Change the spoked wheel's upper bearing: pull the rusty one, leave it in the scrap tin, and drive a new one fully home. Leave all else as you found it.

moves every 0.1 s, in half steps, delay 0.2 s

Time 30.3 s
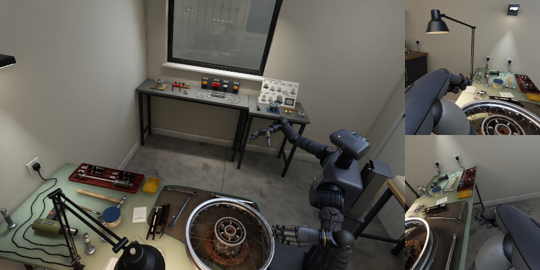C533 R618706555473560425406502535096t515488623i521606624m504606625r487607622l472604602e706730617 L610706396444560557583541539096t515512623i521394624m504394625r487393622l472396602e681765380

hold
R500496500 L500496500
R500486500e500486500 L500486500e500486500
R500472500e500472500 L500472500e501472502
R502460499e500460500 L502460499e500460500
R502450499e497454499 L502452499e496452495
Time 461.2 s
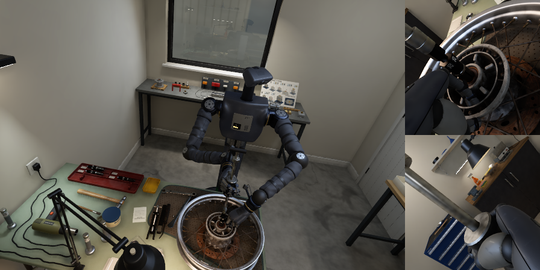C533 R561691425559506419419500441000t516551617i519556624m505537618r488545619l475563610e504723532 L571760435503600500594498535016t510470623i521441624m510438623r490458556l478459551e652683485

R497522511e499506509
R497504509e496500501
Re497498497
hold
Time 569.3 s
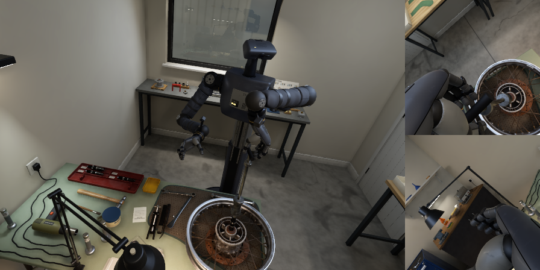C533 R507673466526509404403502474078t515500624i521593626m504593625r488594622l472595607e487695587 L565636428466594504407466511036t515479624i521427626m502428625r487429622l472427610e622588476

L500484500500502500500m501500500
L500478500500512500500
L500474500500526500500
L499474498500548500500
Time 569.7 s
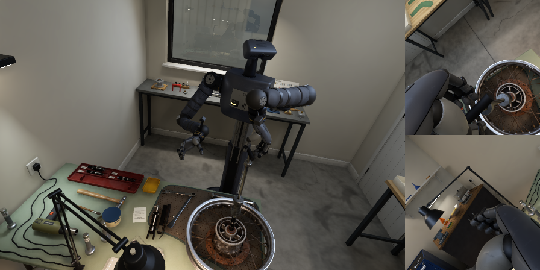C533 R507673466526509404403502474078t515500624i521593626m504593625r488594622l472595607e487695587 L565634428466594505407466512035t515478624i521428626m504429625r487428622l472426610e621588476

L499478496500568500500
L497488497500586500500e524494503
L495496497500598500500e532498502
L495498497500602500500
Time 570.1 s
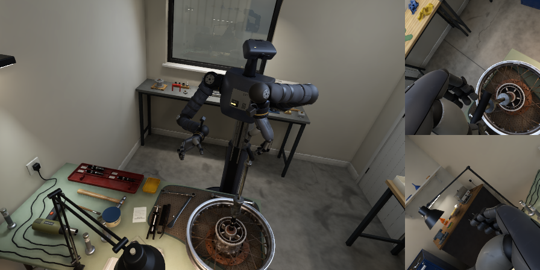C533 R507673466526509404403502474078t515500624i521593626m504593625r488594622l472595607e487695587 L565629428471594518420465549035t515478624i521428626m504428625r487428622l472426610e624587477

L494500500500602500500
L494502500500604500500e530514494
L494500502500604500500
L495498504500604500500
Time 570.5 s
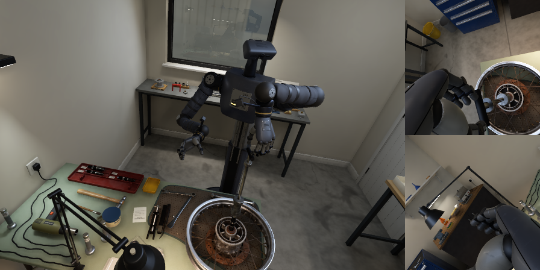C533 R507673466526509404403502474078t515500624i521593626m504593625r488594622l472595607e487695587 L564628428492594534478465591035t515478624i521428626m504428625r487428622l472426610e630588476

L495500504500604500500e514520491
L497500503501602502500
L497500505501602502500
L498502507500604500500
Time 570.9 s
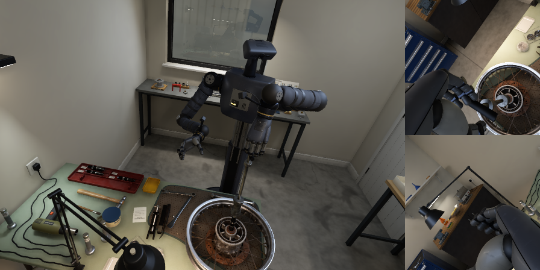C533 R507673466526509404403502474078t515500624i521593626m504593625r488594622l472595607e487695587 L564628428519594529550465579035t515478624i521428626m504428625r487428622l472426610e634592474

L498502507500602500500e483516493
L500508506500590500500
L499518504500572500500
L501524504500550500500
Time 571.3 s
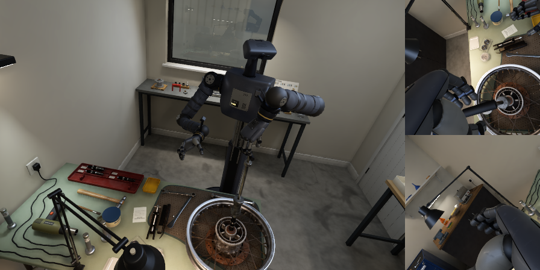C533 R507673466526509404403502474078t515500624i521593626m504593625r488594622l472595607e487695587 L564629429533594508591466522035t515478624i521428626m504428625r487428622l472426610e632597472

L503528501500532500500
L503524501500516500500
L502518499t500496500i500506500m500504500r500505500l500503499
L500508500m500505500l500504499
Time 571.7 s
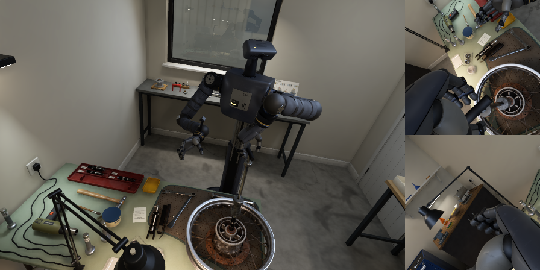C533 R507673466526509404403502474078t515500624i521593626m504593625r488594622l472595607e487695587 L564634429534594496593466490035t515478624i521428626m504428625r487428622l472426610e630601470

Lt500496500i500507500m500505500r500505500l500505500
Lt500496500i500507500m500505500r500505500l500505500
Li500507500m500505500r500505500l500505500
Lt500497500i500507499m500505500r500505500l500505500
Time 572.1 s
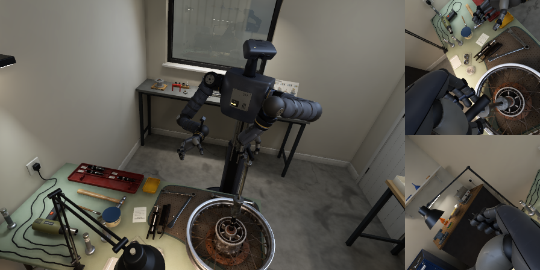C533 R507673466526509404403502474078t515500624i521593626m504593625r488594622l472595607e487695587 L564636429534594496593466489025t515474624i521435626m504433625r487433622l472431609e631602470

Lt500496500i500502499m500505500r500505500l500505500
Lm500505500r500505500l500505500
Lt500496500m500505500r500506500l500505500
Lt499496500m500506500r500506500l501505500
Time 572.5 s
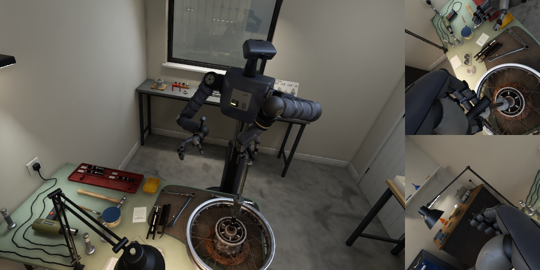C533 R507673466526509404403502474078t515500624i521593626m504593625r488594622l472595607e487695587 L564636429534594496593466489016t515470624i521439626m504440626r487439622l472437609e631602470

Lt500492498i500506499m500503499l501504500
Lt503473489i499516494m500507495
Lt506458477i499524489m501512493r501506497
Lt506455473i499526487m501514492
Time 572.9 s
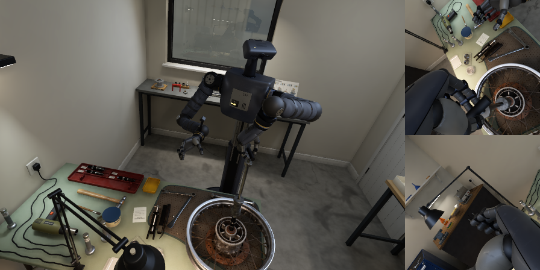C533 R507673466526509404403502474078t515500624i521593626m504593625r488594622l472595607e487695587 L564636429534594496593466489013t515468624i521439626m504442626r487445622l473443609e631602470

L503498501500498500500i500528487m501516492r501508496l500502500
L501498502500488500500r501505498
L500498500500474500500i501529486e508490504
L499498498500454500500t502460477i500528487m503514493r501504499
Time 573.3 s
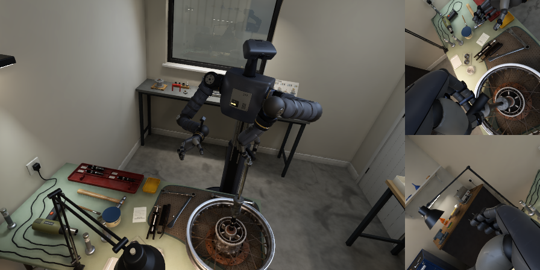C533 R507673466526509404403502474078t515500624i521593626m504593625r488594622l472595607e487695587 L565636429534594497594466491009t518464623i519439626m502443625r488447621l473444609e631603470

L499498498500436500500t500467483i499524490m503512495r500503499
L501498497500416500500t499470485i499522490m502511495
L501498497500402500500t498467483i498523490e518476509
L502498499500398500500t500462479i495523489m501513493r501506497
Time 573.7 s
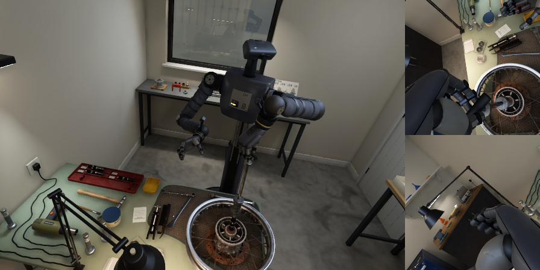C533 R507673466526509404403502474078t515500624i521593626m504593625r488594622l472595607e487695587 L564636428532594511590466529009t519466624i525440626m504443625r488446622l473445609e634601471

L504498499500396500500t501460478i500526488
L504498499500396500500t501458476m502514493r501506497e495474510
L504498499500396500500t501456474i495526487
L504498501500396500500
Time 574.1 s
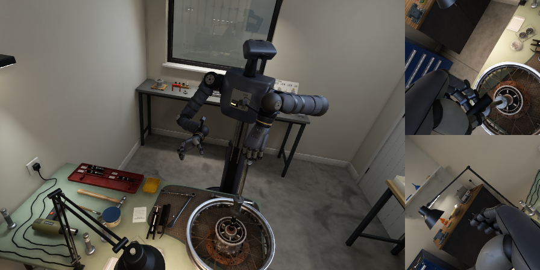C533 R507673466526509404403502474078t515500624i521593626m504593625r488594622l472595607e487695587 L564636428516594531543466583009t518466623i523440625m504443625r488445621l473445609e637596473

L505498503500396500500t500457474i498527486m500515492e475478506
L505500503500396500500
L503500503500396500500
L504498505501396502500e466488505
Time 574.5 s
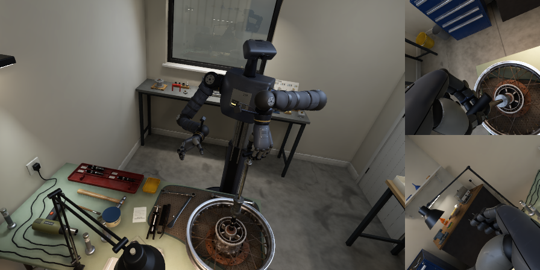C533 R507673466526509404403502474078t515500624i521593626m504593625r488594622l472595607e487695587 L565636428490594532471466589009t519465623i521440625m504443625r488446621l473445609e633591475

L506498504501398502500
L504498505500410500500t499457475r501505498
L502498506502424499500
L501498504500446500500e480498502
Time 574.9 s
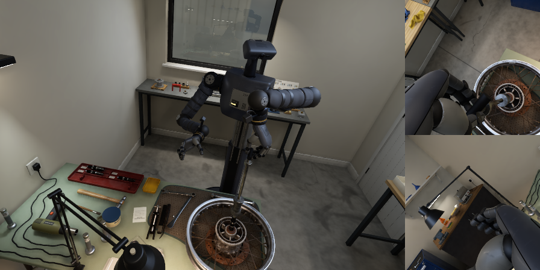C533 R507673466526509404403502474078t515500624i521593626m504593625r488594622l472595607e487695587 L565636428469594515417466544009t519465623i521440625m504443625r488446621l473445609e627589476

L501500502500466500500
L501498504500484500500
hold
Lt498458475
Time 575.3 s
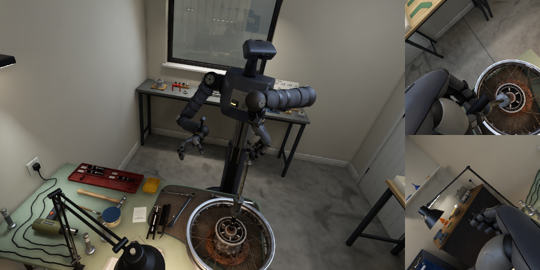C533 R507673466526509404403502474078t515500624i521593626m504593625r488594622l472595607e487695587 L565636428466594504407466511009t518465623i521440625m504443625r488446621l473445609e622589476

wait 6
Lt497476490i500514494m501508496r500503499
Lt501500500i500501500m500501500r500501500
Lt500501500i500499500m500499500r500498500l500498500
Lt500502500i499498500m500497500r500497500l500497500
Lt499503499i499497499m500496499r500496500l500495500
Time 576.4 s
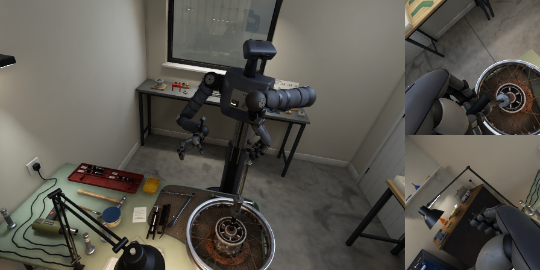C533 R507673466526509404403502474078t515500624i521593626m504593625r488594622l472595607e487695587 L565636428466594504407466511010t518466624i521439625m504442625r487445622l473445609e622589476

Lt498507500i500492500m500491500r500490500l498488500
L501498502t497511500i500489500m500489500r500490500l500488500
Lt498508501i501493500r500489500l500490500
Lt498504501r500492500l501492500
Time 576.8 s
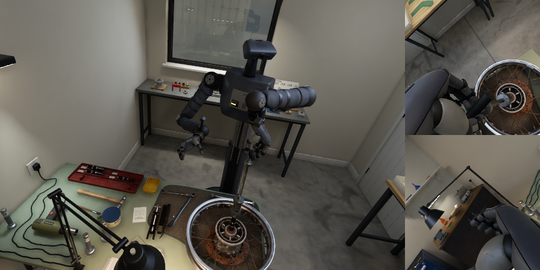C533 R507673466526509404403502474078t515500624i521593626m504593625r488594622l472595607e487695587 L565636428466594504407466511019t518470623i520435625m504437625r487440622l472440609e622589476

hold
L500496500
L500490500
L498482501500506500500
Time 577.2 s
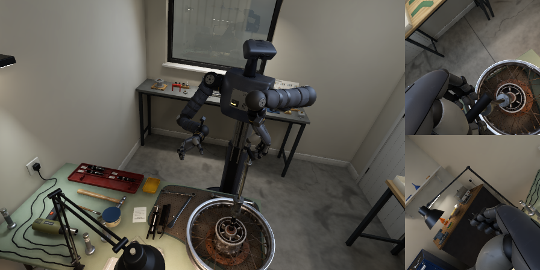C533 R507673466526509404403502474078t515500624i521593626m504593625r488594622l472595607e487695587 L565636428466594504407466511035t515478624i521428625m504429625r487429622l472427609e622589476

L498474501500518500500
L500472500500536500500
L499476498500558500500
L497484497500578500500e522490503
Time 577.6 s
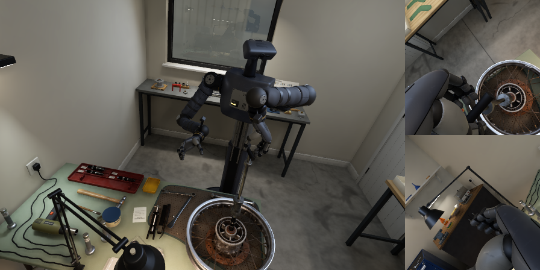C533 R507673466526509404403502474078t515500624i521593626m504593625r488594622l472595607e487695587 L565632428467594506407466517035t515478625i521428625m504429625r487428622l473426609e621588476

L497492497500592500500e530494503
L497496497500600500500e535504499
L495498497500604500500
L494500500500604500500
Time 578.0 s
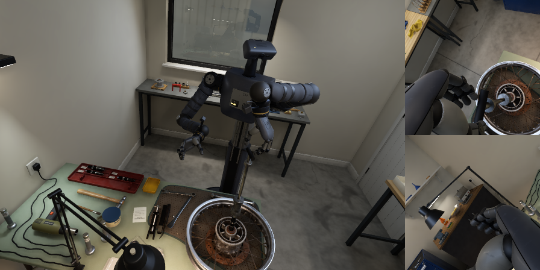C533 R507673466526509404403502474078t515500624i521593626m504593625r488594622l472595607e487695587 L565628428475594523431466563035t515478625i521428625m504429625r487428622l473426609e626586477

L494502502500604500500e529516492
L494500502500604500500
L495500504500604500500
L495500504500602500500e510520491
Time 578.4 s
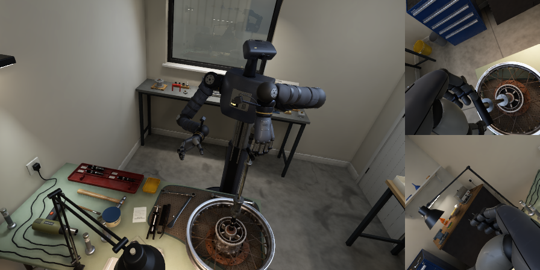C533 R507673466526509404403502474078t515500624i521593626m504593625r488594622l472595607e487695587 L564628428499594534497466594035t515478625i521428625m504429625r487428622l473426609e633589475

L496500506500604500500
L498500507500604500500
L500502506502602499500e485520492
L499506504500594500500
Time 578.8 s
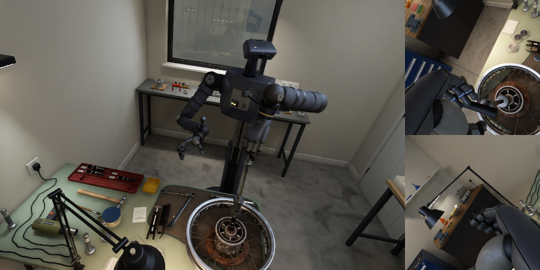C533 R507673466526509404403502474078t515500624i521593626m504593625r488594622l472595607e487695587 L564628429524594524565466568035t515478625i521428625m504429625r487428622l473426609e635594473

L499512504500582500500
L501520504500564500500
L501526502500542500500
L503526501500522500500
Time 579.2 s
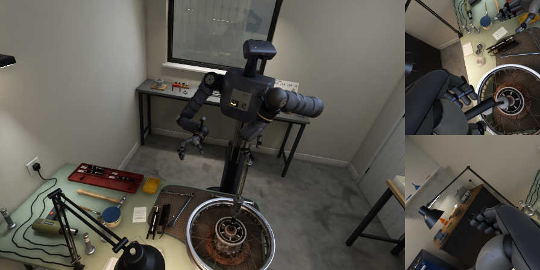C533 R507673466526509404403502474078t515500624i521593626m504593625r488594622l472595607e487695587 L564629429534594503593466509035t515478625i521428625m504429625r487428622l473426609e631599471

L501522502
L501514502t500494500i500504500m500505500r500505500l500505500e504498499
hold
L500500500500500500500t500494500m500505500r500505500l500505500
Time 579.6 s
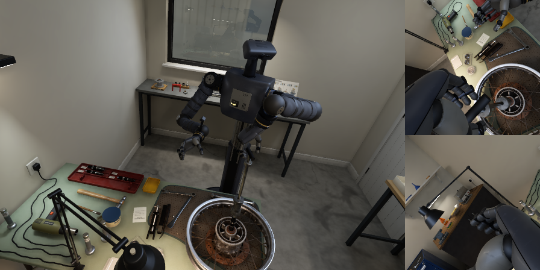C533 R507673466526509404403502474078t515500624i521593626m504593625r488594622l472595607e487695587 L564635429534594496593466489035t515478625i521428625m504429625r487428622l473426609e631602470

L500498500t500495500i500504500m500505500r500505500l500505500
Lt500495500m500505500r500505500l500505500
Lt500495500i500504500m500505500r500505500l500505500
Lt500495500i500504500m500505500r500505500l500505500
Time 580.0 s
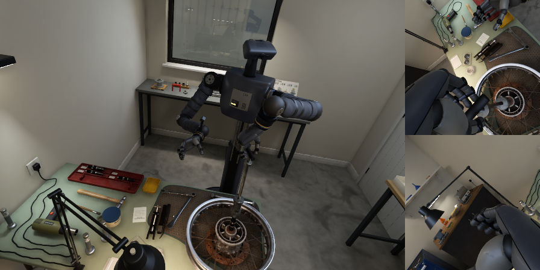C533 R507673466526509404403502474078t515500624i521593626m504593625r488594622l472595607e487695587 L565636429534594496593466490024t515472625i521432625m504434625r487433622l472432609e631602470

Lt500495500i500504500m500505500r500505500l500505500
Lt499500500i500499500m500503500r500505500l500505500
Lt501481493i499508497m500504497r500502500l500502500
Lt504464482i499518493m501509495
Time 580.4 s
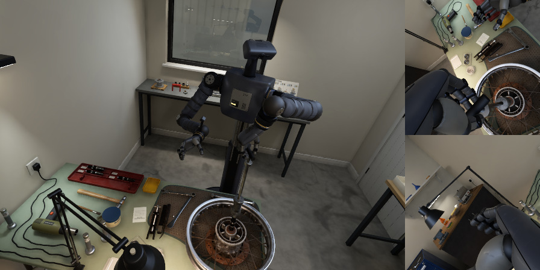C533 R507673466526509404403502474078t515500624i521593626m504593625r488594622l472595607e487695587 L565636429534594496593466490014t516467625i521436625m504440626r487440622l472439609e631602470

Lt507453471i499526489m501514493
L500500500500494500500t506456472m501515493r500501500
L498500501500484500500m501517492r501508497
L498500501500466500500t505458473i505526489r501507497
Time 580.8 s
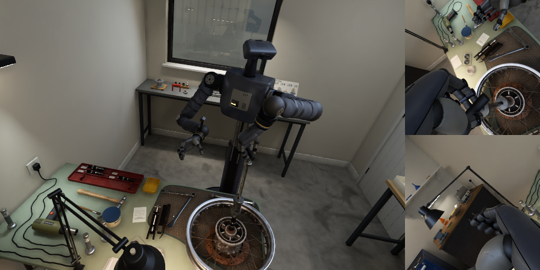C533 R507673466526509404403502474078t515500624i521593626m504593625r488594622l472595607e487695587 L565636429534594496593466490011t516463624i520437625m504439625r487442622l472441609e631602470

L499500498502444499500t504458473
L501498496501424497500t502458473i504527488r500501499
L501500496499408498500e515478508
L501500497500400500500
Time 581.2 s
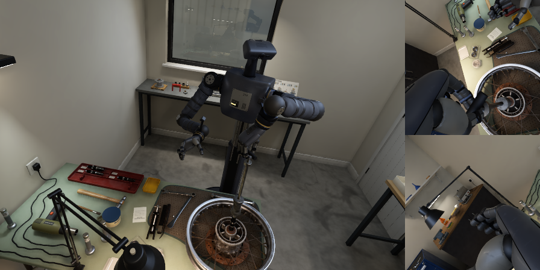C533 R507673466526509404403502474078t515500624i521593626m504593625r488594622l472595607e487695587 L564636429533594505593466514009t519462623i515437624m504439625r488447620l472441609e634601470

L503500497502396499500t501458473i499525489r500503499
L503500497502394499500e497474511
L503500497502396499500
L504500499502396499500
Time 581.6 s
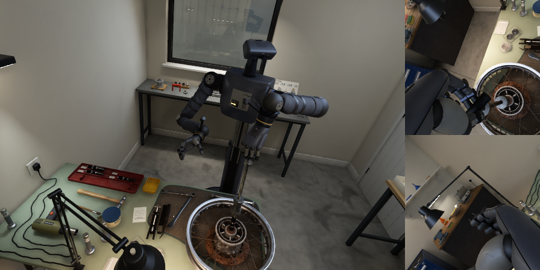C533 R507673466526509404403502474078t515500624i521593626m504593625r488594622l472595607e487695587 L565636428521594526559466573010t519463624i522438625m506439625r488444621l472441609e637597472

L504500501500396500500e479478507
L506500500500396500500
L505500503503396501500
L505500503503396501500t500457473i497524489e466486507
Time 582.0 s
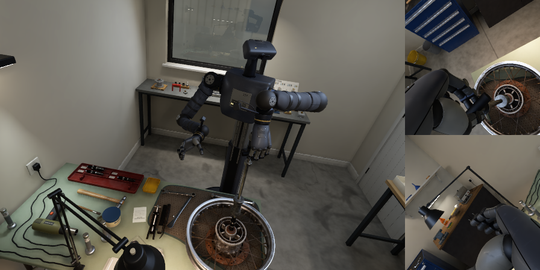C533 R507673466526509404403502474078t515500624i521593626m504593625r488594622l472595607e487695587 L564636428496594533489467594010t519463624i523438625m506439625r487444621l472441609e634592474

L505500503500396500500
L504500505500404500500
L504500505501416502500i494522490r501507498
L503500503501434502500e480498502
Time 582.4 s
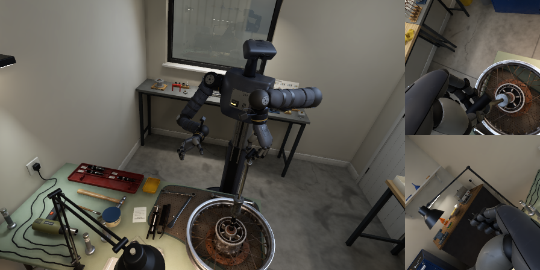C533 R507673466526509404403502474078t515500624i521593626m504593625r488594622l472595607e487695587 L565636428476594523432466565009t519463624i525438625m505440625r487443621l472441609e627589475

L503500501500456500500
L503500501500476500500t498458474i500525489r501507497
Li502526488r501504498
hold
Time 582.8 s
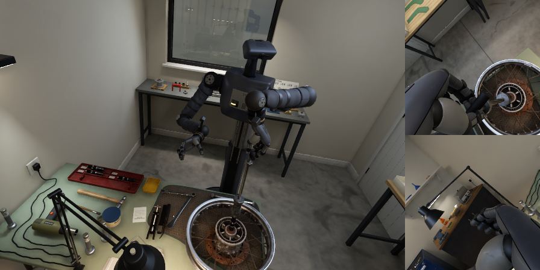C533 R507673466526509404403502474078t515500624i521593626m504593625r488594622l472595607e487695587 L565636428467594506407466514008t519462623i518438625m504440625r487445621l472441609e622589476

Lt497459474i499525488r501505498
L503500501498500501500
hold
Lt496459474i503526488
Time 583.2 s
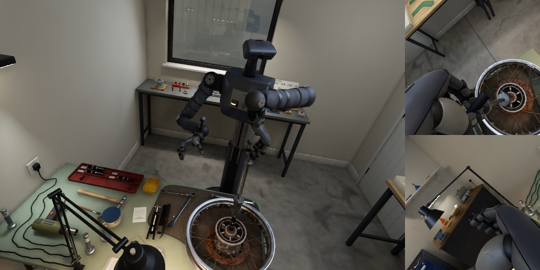C533 R507673466526509404403502474078t515500624i521593626m504593625r488594622l472595607e487695587 L565636428466594504406466510008t519462623i518438625m505440625r488445621l472441609e621589476

Lt496478490i503515495m500508497r500502499
Lt500501500i499500500m501500500r500499500
Lt500501500i498499500m500498500r500498500l500498500
Lt500502500i498497500m500497500r500497500l500497500
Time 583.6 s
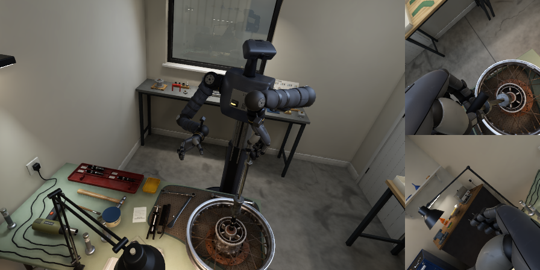C533 R507673466526509404403502474078t515500624i521593626m504593625r488594622l472595607e487695587 L565636428467594504406466510008t520462623i519438625m504441625r488446621l472441609e621589476

Lt499502500i499496500m500496500r500496500l500495500
Lt498510500i500492500m500492500r500489500l500489500
Lt496514500i501491500m500491500r500486501l500488500
Lt495513500i501495500
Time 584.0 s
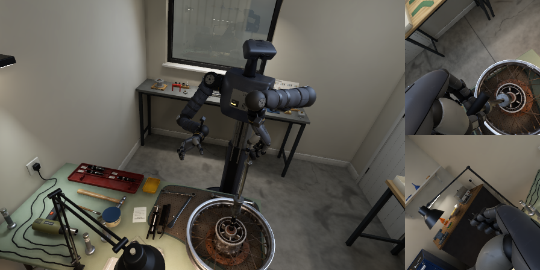C533 R507673466526509404403502474078t515500624i521593626m504593625r488594622l472595607e487695587 L565636428466594504406466510015t520466624i517435625m504438625r488443621l472438609e622589476

Lt497505500i503500500
Lr500498500
L500496500r500499500
L500488500i501500500
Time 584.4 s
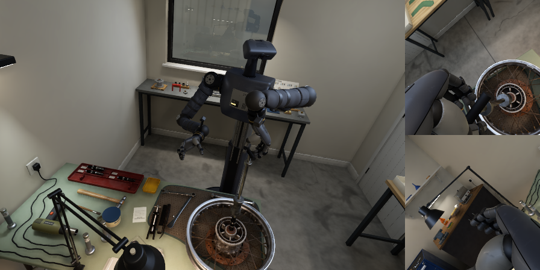C533 R507673466526509404403502474078t515500624i521593626m504593625r488594622l472595607e487695587 L565636428466594504407466511036t516480624i518428625m504429625r488429622l472426609e622589476

L500480500500506500500
L500474500500518500500
L499472498500538500500
L497476499500558500500
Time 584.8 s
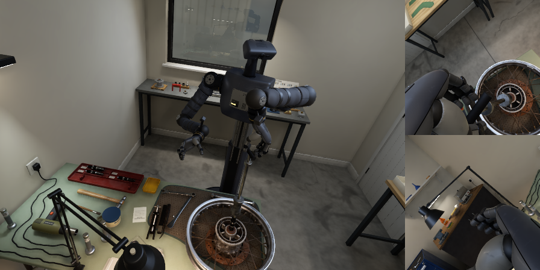C533 R507673466526509404403502474078t515500624i521593626m504593625r488594622l472595607e487695587 L565633428466594504407466512035t516479624i520429625m504429625r488428622l472426609e621588476

L497484497500576500500e522492503
L497492497500592500500e530496501
L497496497500602500500e535504497
L495498497500604500500
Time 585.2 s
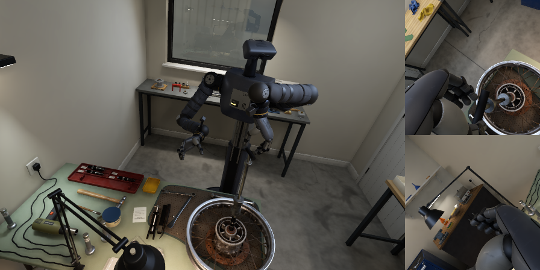C533 R507673466526509404403502474078t515500624i521593626m504593625r488594622l472595607e487695587 L565628428471594518420466549035t516479624i521429625m504429625r488428622l472426609e624586477

L494500500500604500500
L494502502500604500500e527514493
L494502502500602500500
L495500504500602500500
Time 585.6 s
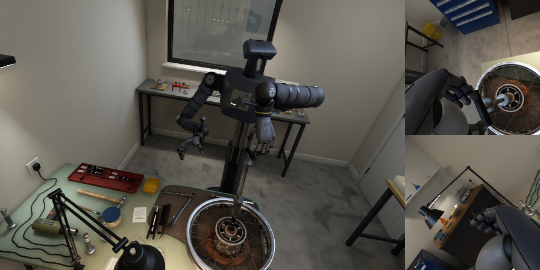C533 R507673466526509404403502474078t515500624i521593626m504593625r488594622l472595607e487695587 L564628428493594533478466592035t516479624i521429625m504429625r488428622l472426609e631589476

L496500506500604500500e510522491
L496500506500604500500
L497500505500604500500
L499502504502604499500e485518492
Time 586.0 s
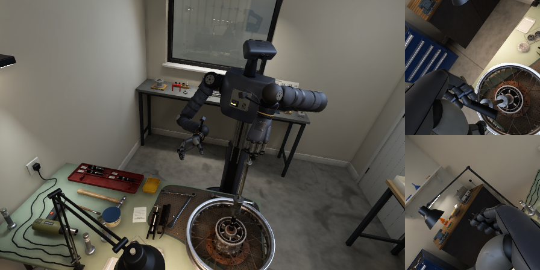C533 R507673466526509404403502474078t515500624i521593626m504593625r488594622l472595607e487695587 L564628428516594530542466584035t516479624i521429625m504429625r488428622l472426609e635593474

L500506506500596500500
L500512506500582500500
L501520504500562500500
L501526502500540500500
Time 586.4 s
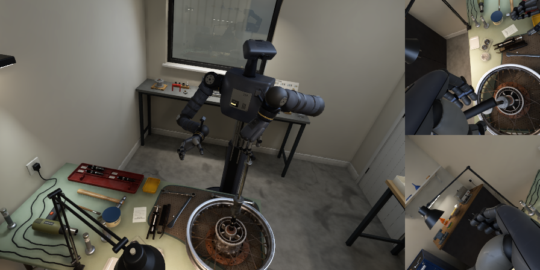C533 R507673466526509404403502474078t515500624i521593626m504593625r488594622l472595607e487695587 L564629429533594508591466522035t516479624i521429625m504429625r488428622l472426609e632597472

L503526501500522500500
L503522501
L500512500t499496500i500503500m500504500r500505500l501505500
L500506500
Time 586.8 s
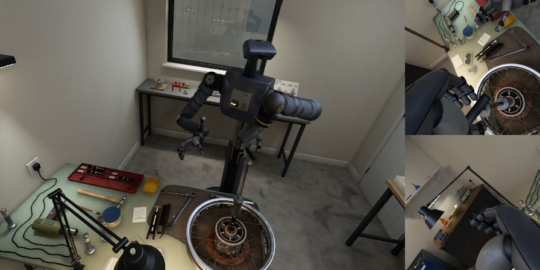C533 R507673466526509404403502474078t515500624i521593626m504593625r488594622l472595607e487695587 L564634429534594496593466490035t516479624i521429625m504429625r488428622l472426609e631602470

Li500503500m500504500r500505500l500505500
Lt500497500i500503500m500504500r500505500l500505500
Lt500497500i500503500m500504500r500505500l500505500
Li500503500m500504500r500505500l500505500
